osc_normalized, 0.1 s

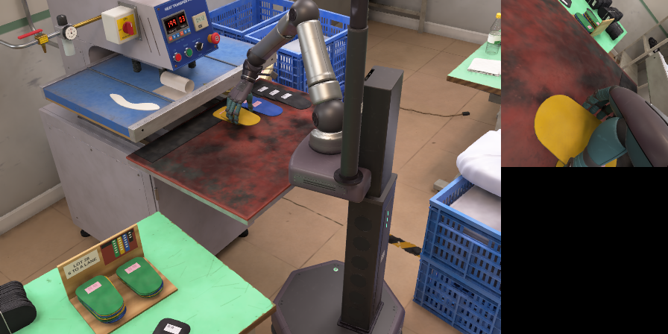R 482 -154 200, 7 1 -100, 14 99 2, 89, tips 15 -11 123, 21 93 125, 4 93 125, -12 88 121, -27 85 110. Base. Camera -477 1481 1296, 41 -71 -58, -88 -47 -5

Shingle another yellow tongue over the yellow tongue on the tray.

[0.017, -0.039, -0.068, 0.000, 0.000, 0.000, -0.54, 0.000, 0.000, 0.000, 0.000, 0.000, 0.000, 0.000, 0.000, 0.000, 0.000, 0.000, 0.000, 0.000, 0.000, 0.000, 0.000, 0.000, 0.000]
